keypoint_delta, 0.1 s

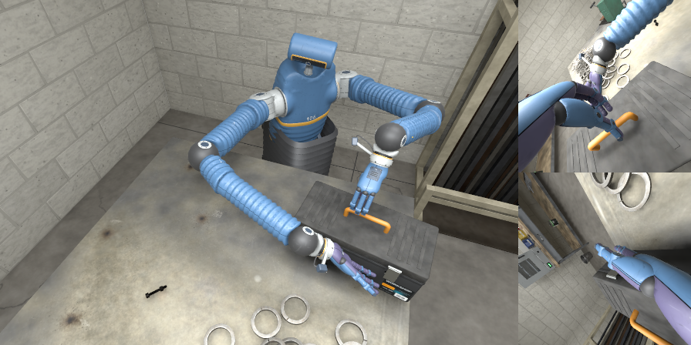R 345 828 427, 94 -31 -11, 29 94 -17, 55, tips 78 101 99, 37 164 107, 6 177 111, -25 167 107. L 320 808 630, 0 100 0, 50 0 87, 40, tips 15 -14 144, 23 -69 142, 6 -69 142, -10 -70 137. Camera 1086, -1 72 69, 100 1 0

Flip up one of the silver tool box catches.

R503502499498497501501505499t500500500i500500500r500500500 L499503499500500499500500499t500501500i500500500m500500500r500499500
